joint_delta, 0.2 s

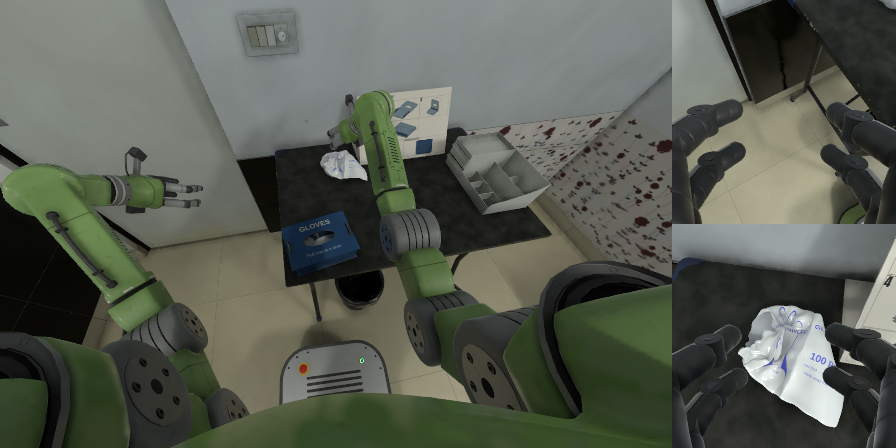R joints -4 24 57 34 34 -88 105, 772 -115 921, 64 18 -75, 27 -96 0, 60, tips 19 -38 147, 18 38 147, -18 39 146, -18 -38 147. L joints 35 -17 90 53 79 -123 88, 557 345 951, 61 -29 -73, -43 -90 0, 60, tips 18 38 146, 18 -38 147, -18 -38 147, -18 38 147. Torso joints 572. Base. Head -7 56. Camera 103 -7 1407, 55 -7 -83, -12 -99 0

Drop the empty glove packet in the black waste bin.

R497503453488474570468501t500500500i500500500m500500500r500501500 L500494502497494509491501i500500500m500500500r500500500 T504 B500500500 E501500
